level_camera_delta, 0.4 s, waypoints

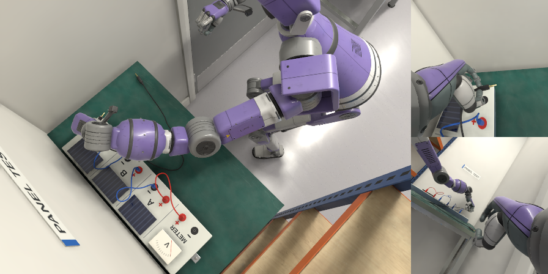R -22 1071 720, -56 57 -60, -39 -82 -42, 11, tips 18 29 106, 18 66 108, 6 44 74, -10 40 66. L -363 1026 357, 10 96 25, 93 -1 -36, 0, tips 17 -34 107, 21 -55 108, 7 -45 62, -10 -43 56. Base. Camera 1123, -1 96 29, 100 1 0

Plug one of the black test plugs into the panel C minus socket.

R500500500500500500501t501500501i500500500m500500500r500500500 L530491525471494509499t503479487i502519486m500500500r500500500 B500500500
